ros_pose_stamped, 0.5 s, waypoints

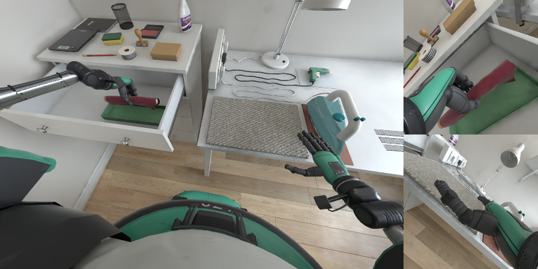R 343 -320 37, 35 6 -94, 92 19 35, 94, tips 118 39 41, 26 144 97, 4 154 102, -18 145 97, -40 123 85. L 519 420 72, -3 1 -100, -100 7 3, 23, tips 16 -20 125, 21 -59 126, 3 -56 127, -13 -55 122, -27 -49 109. Base. Camera 125 13 534, 48 10 -87, 17 -99 -2
right_pose: {position: {x: 0.3427, y: -0.3202, z: 0.0371}, orientation: {x: 0.621, y: 0.763, z: 0.137, w: 0.116}}
right_gripper: {position: 0.0945}
right_thumb: {thumb_x: 0.1182, thumb_y: 0.0391, thumb_z: 0.0411}
right_index: {index_x: 0.0264, index_y: 0.1436, index_z: 0.0968}
right_middle: {middle_x: 0.0043, middle_y: 0.1535, middle_z: 0.1019}
right_ring: {ring_x: -0.0181, ring_y: 0.1453, ring_z: 0.0973}
right_little: {little_x: -0.0400, little_y: 0.1231, little_z: 0.0852}
left_pose: {position: {x: 0.5194, y: 0.4205, z: 0.0723}, orientation: {x: 0.682, y: -0.732, z: -0.017, w: 0.007}}
left_gripper: {position: 0.0226}
left_thumb: {thumb_x: 0.0159, thumb_y: -0.0200, thumb_z: 0.1255}
left_index: {index_x: 0.0208, index_y: -0.0588, index_z: 0.1264}
left_middle: {middle_x: 0.0028, middle_y: -0.0565, middle_z: 0.1274}
left_ring: {ring_x: -0.0127, ring_y: -0.0555, ring_z: 0.1215}
left_little: {little_x: -0.0273, little_y: -0.0494, little_z: 0.1093}
base: {forward: 0.0000, left: 0.0000, turn_left: 0.000}

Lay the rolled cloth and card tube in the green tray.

right_pose: {position: {x: 0.3427, y: -0.3205, z: 0.0369}, orientation: {x: 0.621, y: 0.763, z: 0.137, w: 0.116}}
right_gripper: {position: 0.0939}
right_thumb: {thumb_x: 0.1182, thumb_y: 0.0394, thumb_z: 0.0410}
right_index: {index_x: 0.0266, index_y: 0.1431, index_z: 0.0975}
right_middle: {middle_x: 0.0043, middle_y: 0.1527, middle_z: 0.1024}
right_ring: {ring_x: -0.0181, ring_y: 0.1452, ring_z: 0.0975}
right_little: {little_x: -0.0399, little_y: 0.1230, little_z: 0.0853}
left_pose: {position: {x: 0.5246, y: 0.4282, z: 0.0399}, orientation: {x: 0.682, y: -0.731, z: 0.004, w: -0.016}}
left_gripper: {position: 0.0082}
left_thumb: {thumb_x: 0.0160, thumb_y: -0.0422, thumb_z: 0.1204}
left_index: {index_x: 0.0206, index_y: -0.0488, index_z: 0.1234}
left_middle: {middle_x: 0.0038, middle_y: -0.0477, middle_z: 0.1237}
left_ring: {ring_x: -0.0123, ring_y: -0.0542, ring_z: 0.1214}
left_little: {little_x: -0.0275, little_y: -0.0497, little_z: 0.1093}
base: {forward: 0.0000, left: 0.0001, turn_left: 0.000}
